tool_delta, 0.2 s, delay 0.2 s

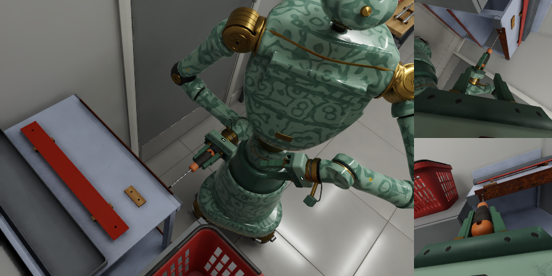R 113 925 552, -70 3 -72, -71 6 70, 33. L 295 802 467, -75 60 29, -59 -80 13, 50. Base. Camera 1838, 12 81 57, 99 -14 0

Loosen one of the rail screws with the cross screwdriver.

R498498504498501385467 L501500500 B500500500
